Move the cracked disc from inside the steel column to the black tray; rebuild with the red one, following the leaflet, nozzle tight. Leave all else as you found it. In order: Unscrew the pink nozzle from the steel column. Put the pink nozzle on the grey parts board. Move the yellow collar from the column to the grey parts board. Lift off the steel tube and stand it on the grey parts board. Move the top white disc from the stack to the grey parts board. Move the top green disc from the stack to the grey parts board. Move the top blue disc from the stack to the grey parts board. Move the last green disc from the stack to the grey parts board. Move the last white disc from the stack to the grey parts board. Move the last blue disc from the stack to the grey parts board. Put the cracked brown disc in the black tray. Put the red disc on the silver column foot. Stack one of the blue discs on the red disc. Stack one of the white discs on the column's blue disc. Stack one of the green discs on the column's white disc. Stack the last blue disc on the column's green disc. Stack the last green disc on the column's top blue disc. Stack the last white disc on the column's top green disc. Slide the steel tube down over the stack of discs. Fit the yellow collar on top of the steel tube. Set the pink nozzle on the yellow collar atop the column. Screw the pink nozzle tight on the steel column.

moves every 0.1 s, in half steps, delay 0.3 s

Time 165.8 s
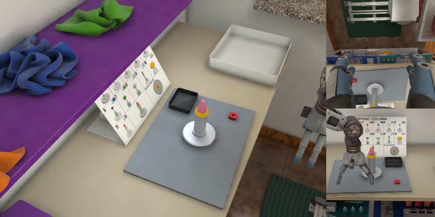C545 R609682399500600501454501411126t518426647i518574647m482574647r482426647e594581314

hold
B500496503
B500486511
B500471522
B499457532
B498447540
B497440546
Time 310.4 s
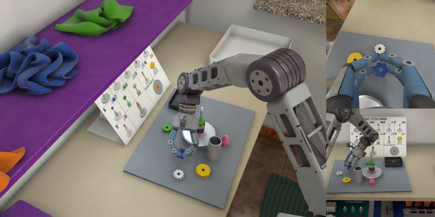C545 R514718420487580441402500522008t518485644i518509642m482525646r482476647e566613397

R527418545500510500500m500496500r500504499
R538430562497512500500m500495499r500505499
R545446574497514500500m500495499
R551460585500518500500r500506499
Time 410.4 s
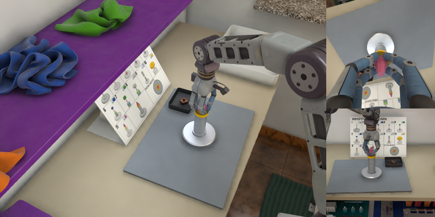C545 R533695453500600500430500428007t519489646i518512645m482512646r482489645e581596380

R498498501502616499500
R498498501500616500500
R498498501500616500500
R498498501500616500500
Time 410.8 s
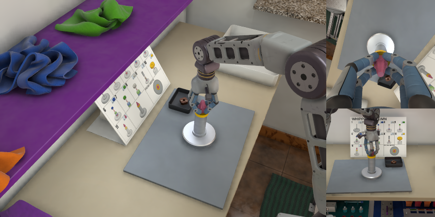C545 R533695453500600500400500504007t519489646i518512645m482512645r482489645e581596380

R498498501502616499500
R498498501502616499500
R498498501500616500500
R498498501500616500500
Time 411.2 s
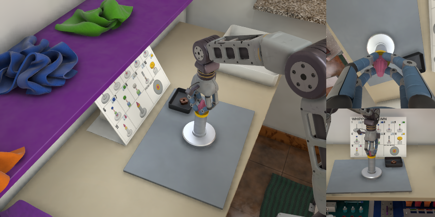C545 R533695453500600500437500578007t519489646i518511645m482512645r482488645e581596380

R498498501500616500500
R498498501502616499500
R498498501502616499500
R498498501500616500500t499511495i500489495
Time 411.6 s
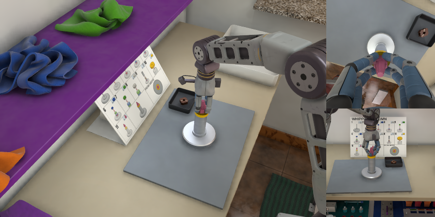C545 R533695453500600500516500599006t519489646i518511645m482512645r482488645e581596380

R498498501500610500500
R498498501500570500500
R498498501500528500500
hold
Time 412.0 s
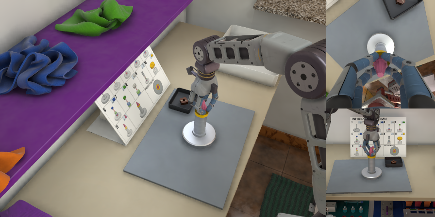C545 R533695453500600500584500554004t519489646i518509645m482513646r482490645e581596380

hold
R498496501500500500500t499509496
R498496501500498500500t499500499i500500499m500496498r500501499
Rt499482502i500519502m500515501r500482502
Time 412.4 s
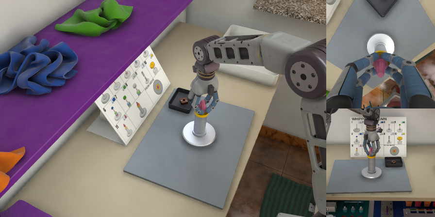C545 R533695453500600500593500536004t519490645i518509645m482513646r482490645e581596380

Rt499470501i500532502m500528501r500468502
Rt500471500i500533501m500530500r500467501
R500496500t500483499i500520500m500518500r500479500
R500478500t500494500i500508500r500492500
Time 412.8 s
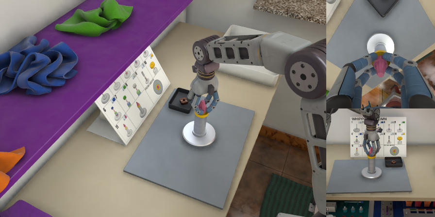C545 R533695453500600500593500537022t518480647i518518646m482520646r482483646e581596380

R500456500
R503432500
R509418498
R525414490i500499500
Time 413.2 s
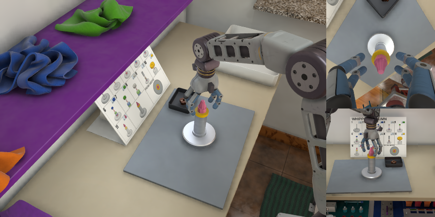C545 R533691453500600500593500537071t518457646i518543647m482543647r482456647e581596380

R546422480
R567440471500502500500
R575458465
R569472467499502498500
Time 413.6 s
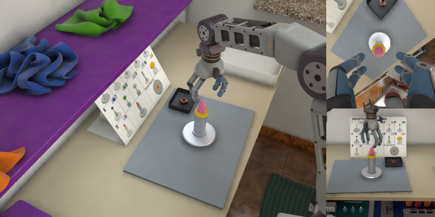C545 R537675452500600500593500537071t518457647i518543647m482543647r482456647e585592375

R552482475499502498500
R530492489
hold
R500502500
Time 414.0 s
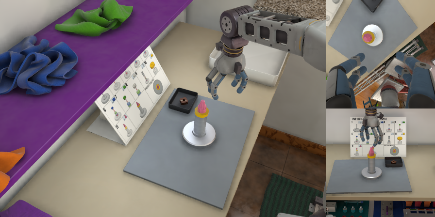C545 R551666445500600500594500535070t518457647i518543647m482543647r482456647e594587364

hold
hold
hold
hold
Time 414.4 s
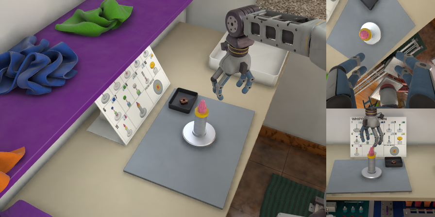C545 R554666444500600500594500535070t518457647i518543647m482543647r482456647e596586362

hold
hold
hold
hold
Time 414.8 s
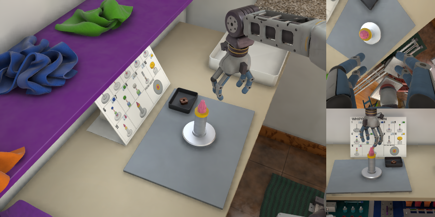C545 R554666444500600500594500535070t518457647i518543647m482543647r482456647e596586362

hold
hold
hold
hold
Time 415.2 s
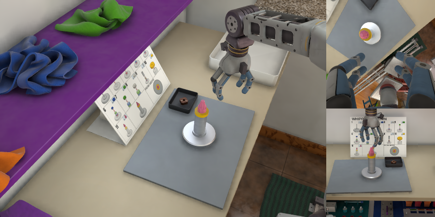C545 R554666444500600500594500535070t518457647i518543647m482543647r482456647e596586362

done
